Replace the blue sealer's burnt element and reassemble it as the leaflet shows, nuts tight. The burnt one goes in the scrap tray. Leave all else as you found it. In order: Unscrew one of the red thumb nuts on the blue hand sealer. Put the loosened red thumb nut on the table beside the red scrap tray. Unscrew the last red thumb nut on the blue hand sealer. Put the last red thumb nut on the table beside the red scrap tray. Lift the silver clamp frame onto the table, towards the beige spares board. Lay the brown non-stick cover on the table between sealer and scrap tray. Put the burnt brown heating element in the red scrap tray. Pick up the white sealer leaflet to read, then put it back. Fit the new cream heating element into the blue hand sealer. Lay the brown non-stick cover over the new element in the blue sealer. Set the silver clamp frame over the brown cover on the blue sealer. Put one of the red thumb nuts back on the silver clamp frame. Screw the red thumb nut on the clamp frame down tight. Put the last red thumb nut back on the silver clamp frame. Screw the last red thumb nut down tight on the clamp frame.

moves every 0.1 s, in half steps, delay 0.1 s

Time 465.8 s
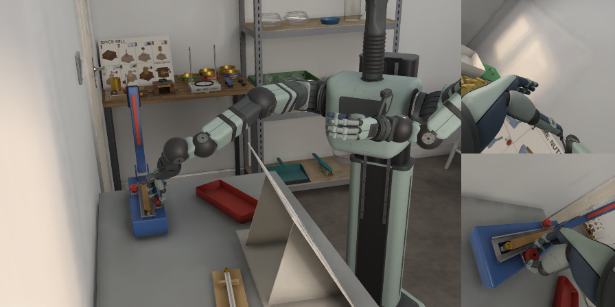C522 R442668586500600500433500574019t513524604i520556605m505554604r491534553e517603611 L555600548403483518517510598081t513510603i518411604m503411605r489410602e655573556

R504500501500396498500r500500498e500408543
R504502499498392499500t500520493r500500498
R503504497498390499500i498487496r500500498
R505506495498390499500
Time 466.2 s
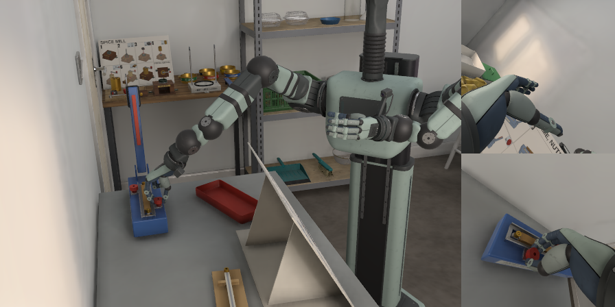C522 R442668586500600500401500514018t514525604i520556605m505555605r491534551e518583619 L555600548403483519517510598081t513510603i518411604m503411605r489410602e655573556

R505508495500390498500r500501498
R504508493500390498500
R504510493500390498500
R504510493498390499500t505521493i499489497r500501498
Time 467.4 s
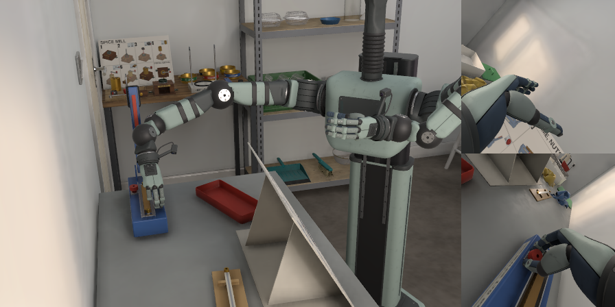C522 R441670585500600500530500404015t518521604i519548603m505549603r491536547e487612647 L555600549403483518517510598081t513510603i518411604m503411605r489410602e655573556

R504496493500492500500t495518495m500498499
Rt496524492i500498500m500496499
R507496494t498525491i500497499
Rt501524492i499494498m499497498
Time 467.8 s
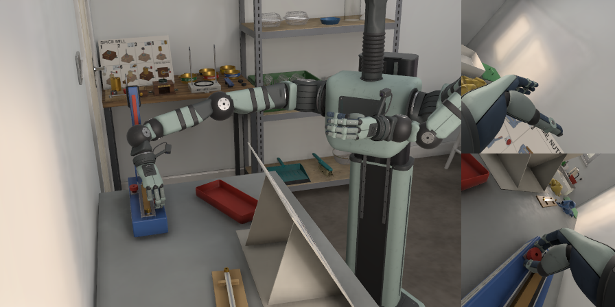C522 R441670585500600500539500408015t514522604i519550604m505549603r491536547e487618646 L555600549403483518517510598081t513510603i518411604m503411605r489410602e655573556

Rt502522493
R506498499500500500500i499495499
Ri500496499m500497499
hold
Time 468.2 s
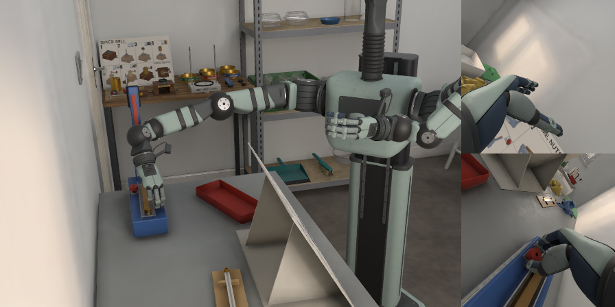C522 R441670585500600499540499408014t514522604i519549604m505549602r491536547e487618647 L555600549403483518517510598081t513510603i518411604m503411605r489410602e655573556

hold
R507498494502504501500t501515496i500497499m500498499
R506498492502508501500t500503500i500499500m500499500
R506500490502520501500t500499500i500501500m500501500
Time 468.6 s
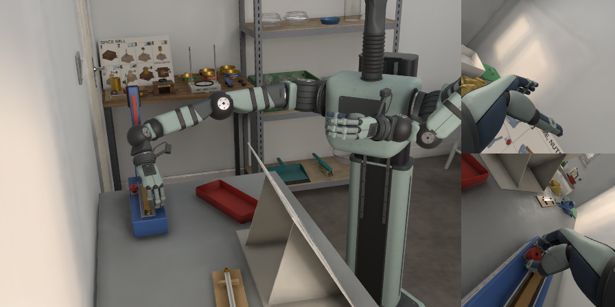C522 R440670585500600499538499408015t514521604i519549604m505549603r491536547e487618647 L555600549403483518517510598081t513510603i518411604m503411605r489410602e655573556

R508500492502532500500
R507500496501542498500t500503499i500502500m500503500
R504500501501550498500t502505499i500502500
R503498503502554500500t503504499i500504500m500506501
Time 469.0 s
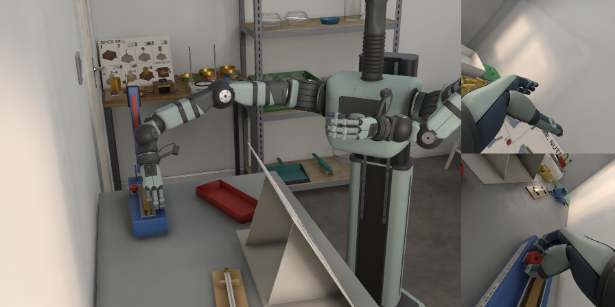C522 R441670584500600500516500401023t511514605i519551604m505549602r491536547e488608646 L555600548403483518517510598081t513510603i518411604m503411605r489410602e655573556

R501496504502556500500t503503499i500507501m499511502r500499503
R500496502502572500500t503504499i500508501m499513502r500499504
R497496505502594501500t502504500m499514503r500499504
R494496508502608501500t501504500i500504500m499514503r500499505e577432444
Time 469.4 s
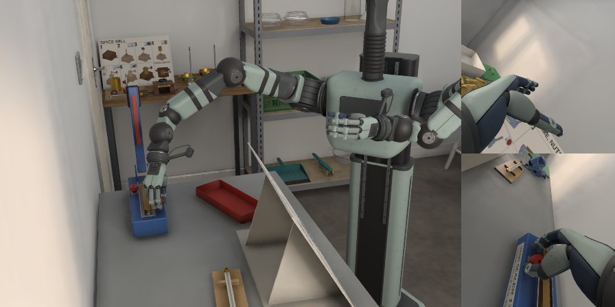C522 R443670583501600499471500404028t514516604i519558605m505555602r491535550e496590640 L555600548403483518517510598081t513510603i518411604m503411605r489410602e655573556

R488496511503614503500t499501501i500502501m499514504
R483496514505614503500m498513503r500499503
R483498514504614501500t499499500m498515503
R481498515503616503500m497516503
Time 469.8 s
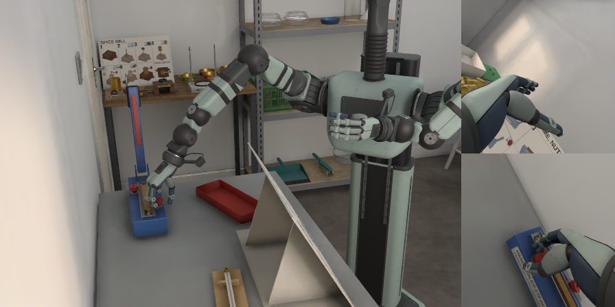C522 R445669583501600500413501452028t513518605i519560605m506558604r491534555e511579628 L556600548403482518517509598081t513510603i518411604m503411605r489410602e655573556

R478496522503618505500i501502500
R478496528505618503500i501504500m496516503
R486500528502618501500
R496498511500610502500m500500501
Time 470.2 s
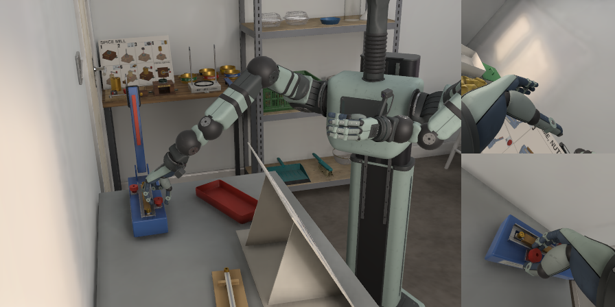C522 R442668585501600500405501530035t513517604i520561605m503570606r491534555e518585618 L555600548403483519517510598081t513510603i518411604m503411605r489410602e655573556

R502498501500600502500m501495500e489620464
R506498499500582502500m501490498
R511498504502548501500m499486497e483570498
Rm498482497
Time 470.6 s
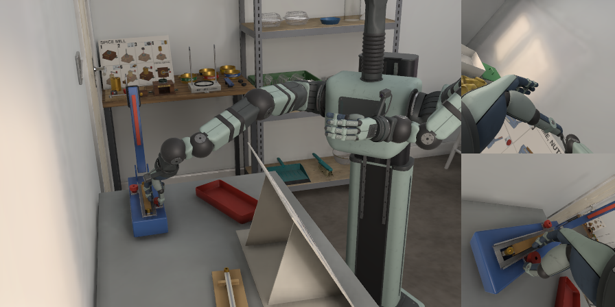C522 R440668585499600500441500581039t513517604i520562605m508575607r491534555e515607611 L554600548403483518517509598081t513510603i518411604m503411605r489410602e655573556

Rm497480496
Rm496479495
Ri500499500m495477494
Rm495475493
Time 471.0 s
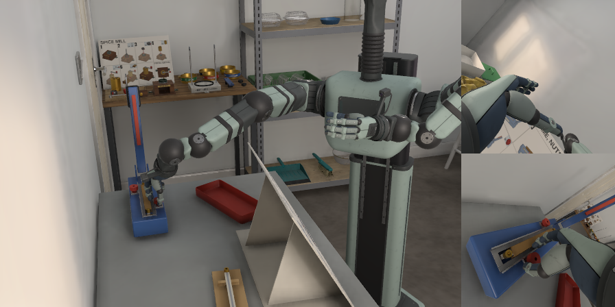C522 R440668586499600500443500582038t513517604i520562605m510573607r491534555e515608611 L554600549403483518517510598081t513510603i518411604m503411605r489410602e655573556

Rm495474492
Rt500499500m494482494
Ri500497500m495490497
R521496501t500499500i500496500m496490498
R519496504501502498500i500496500m496486499
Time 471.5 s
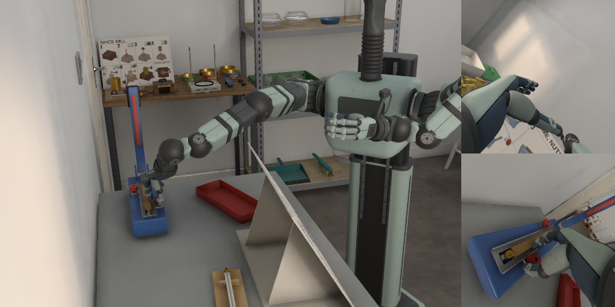C522 R440668585499600500443499582037t513516604i520559605m509573606r491534555e515608611 L554600548403483518517510598081t513510603i518411604m503411605r489410602e655573556

R518494506501500498500i500496500m496487498
R516496506500490498500i500496500m496487498
R515496505500476498500
R515498503500448498500m496486498
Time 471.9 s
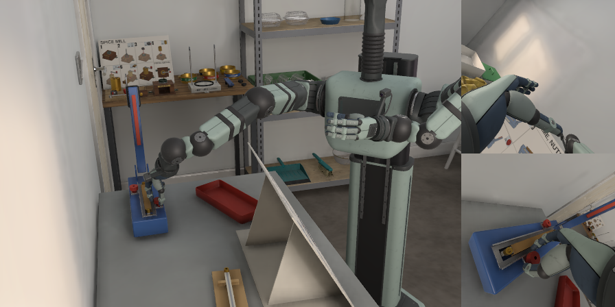C522 R441668586499600500437500578035t513516604i520554605m510573607r491534555e516605611 L555600548403483518517510598081t513510603i518411604m503411605r489410602e655573556

R513500501501416498500m496486498e517416521
R508500500500398500500m499494499e509414531
R503504497500392498500i499498500m499495500
R503504495498390499500m500495500
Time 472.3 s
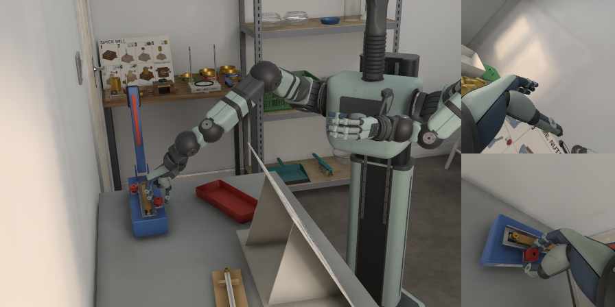C522 R442668586500600501404499527030t513516604i521558606m506559605r491534555e520588615 L555600548403483518517510598081t513510603i518411604m503411605r489410602e655573556

R503506495498390499500t500501500m499500500
R505504497498392499500t500507499i499494498m500498499
R505506497498392499500t501515497i499491497m500495498r500500498
R503506497498390499500t502522494i499487496m500490496
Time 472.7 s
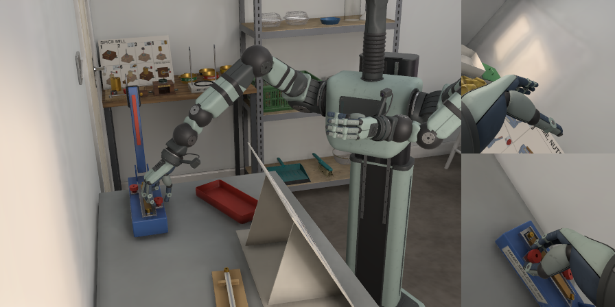C522 R441668585499600500413500450025t513520604i520557606m505557605r491534555e515579625 L555600548403483518517510598081t513510603i518411604m503411605r489410602e655573556

R505508497500390498500r500500497
R507508494500390498500
R512510491499392496500r500500498
R518512490501404496500r500500498e428608552
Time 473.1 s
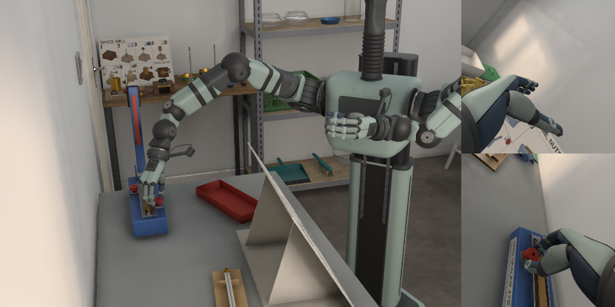C522 R439668586498600500471499404021t516521604i517560606m505549602r491534552e500586637 L554600549403483519517510598081t513510603i518411604m503411605r489410602e655573556

R524510490501426498500t501520494i502481495m500497500r500500498e446600542
R527510493501442498500t501520494i502482495r500501498e464598529
R528510495504448499500r500501498e473606515
R520510499504450499500e487602499
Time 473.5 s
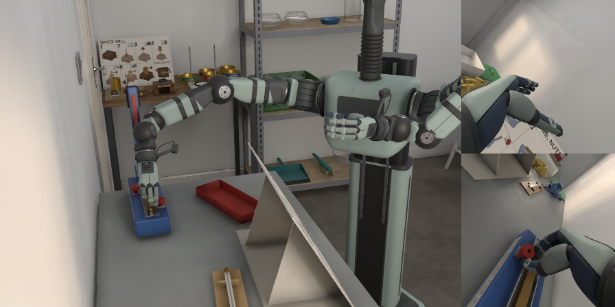C522 R439668584499600499519499402016t521520604i516552605m505546601r491534549e488604646 L554600549403483518517510598081t513510603i518411604m503411605r489410602e655574555

R515510501502462500500t493522493r500501498
hold
hold
Rt488520495i502492498m500501500r500501500
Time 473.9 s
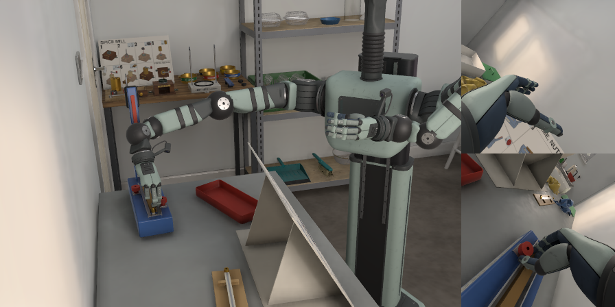C522 R439669584499600499537500407014t528520603i517549604m505545602r491535547e487617646 L555600548403483518517510598081t513510603i518411604m503411605r489410602e655573555

R517510502503494497500t488518496i502493498m500502501r500501500
Rt487515497i502495498m500503501
Rt487512498i502496499
R517510504t486511498i502497499m500503501
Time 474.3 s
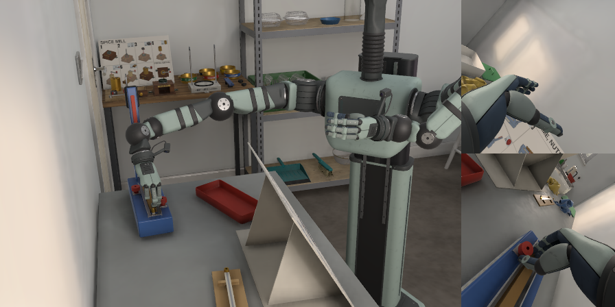C522 R439668584499600499537499407015t528520603i517549604m505548602r491536547e487618646 L555600548403483518517510598081t513510603i518411604m503411605r489410602e655573555

hold
Rt487516496i502495498m501500500
R507496502500500500500t488518496i502493498m500498500
hold
R508498500
Rt490519495i500494499m500497500
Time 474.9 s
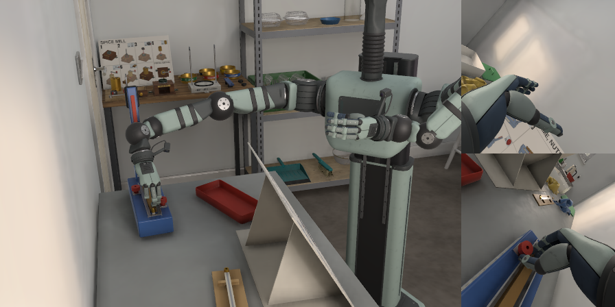C522 R439668584499600499537499407010t526523603i518545603m505547602r491536547e487618646 L555600549403483518517510598081t513510603i518411604m503411605r489410602e655573555

Rm500497499
hold
R504500501
hold
hold
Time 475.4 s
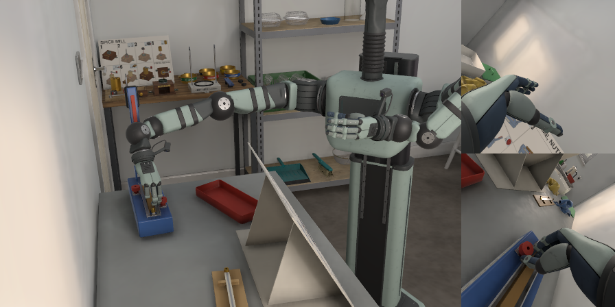C522 R439668584499600498537499407008t525524604i519544604m505544601r491536547e487618646 L555600549403483518517510598081t513510603i518411604m503411605r489410602e655573555

R504500499
R506502499t492517495i500496498m500501501
R512508499502500500500t491509497i501503499m500506502r500499503
R518512498504506499500t489499500i501512501m501514503r500498506
R518514498504520499500t489494501i501516502m501516503r500499505
